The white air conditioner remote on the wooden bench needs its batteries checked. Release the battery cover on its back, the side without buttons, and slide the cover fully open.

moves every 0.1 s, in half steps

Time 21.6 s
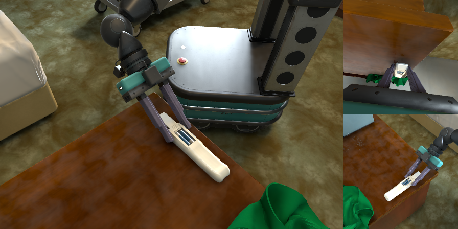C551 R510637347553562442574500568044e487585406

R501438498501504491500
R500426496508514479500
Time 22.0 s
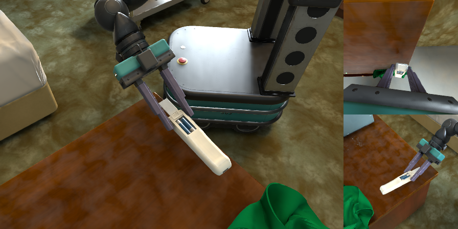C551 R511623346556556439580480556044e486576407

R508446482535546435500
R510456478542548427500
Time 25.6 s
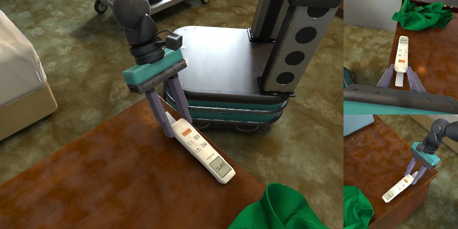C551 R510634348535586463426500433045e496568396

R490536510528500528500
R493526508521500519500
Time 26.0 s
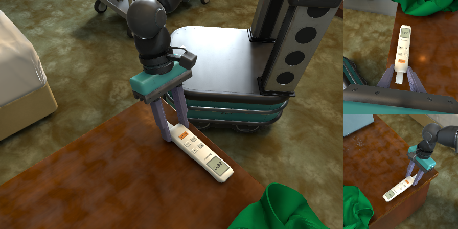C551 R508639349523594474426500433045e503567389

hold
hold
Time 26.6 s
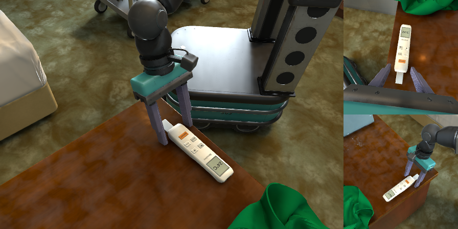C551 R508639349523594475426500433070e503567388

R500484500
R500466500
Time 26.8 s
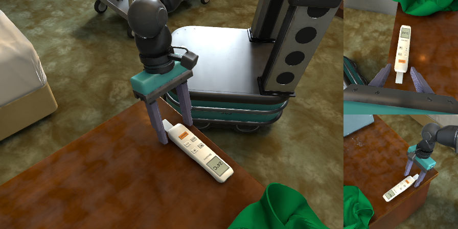C551 R508637349523594475426500433070e503566388

R501442505
R505424512500500500540
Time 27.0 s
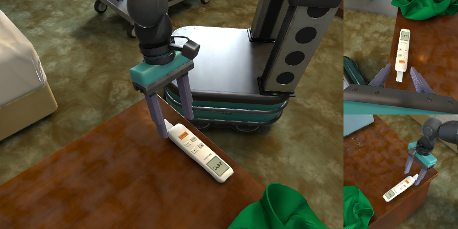C551 R509631350523594475426500433070e503562389

R508410523500500500540
R510408531500500500540
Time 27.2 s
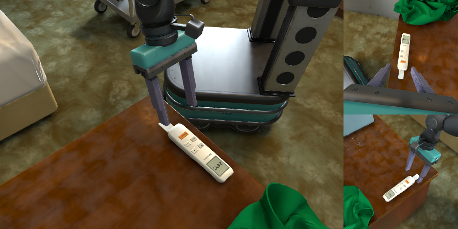C551 R510621352523594475426500433084e504554391

R512424535500500500540
R511446532500500500533
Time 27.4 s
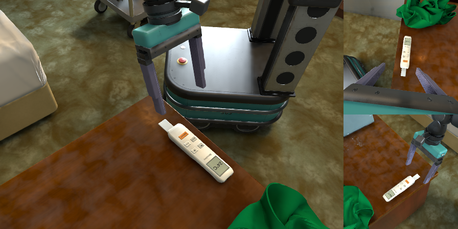C551 R511613356523594474426500433110e506546395

R505472519
hold
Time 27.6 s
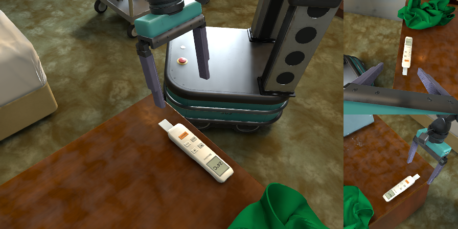C551 R511611358523594474426500433128e507543398

R500500500
hold
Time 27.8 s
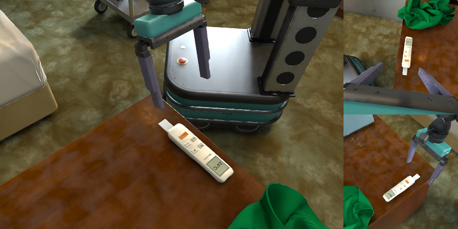C551 R511611358523594475426500433128e507543398

hold
hold
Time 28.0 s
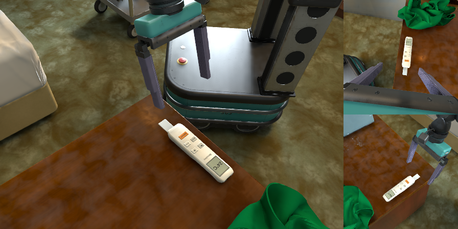C551 R511611358523594475426500433128e507543398

hold
hold
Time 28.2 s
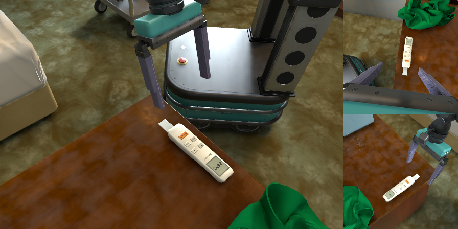C551 R511611358523594475426500433128e507543398

hold
hold
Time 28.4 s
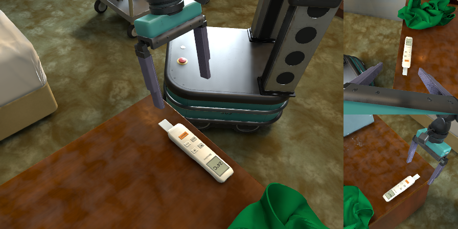C551 R511611358523594475426500433128e507543398

done
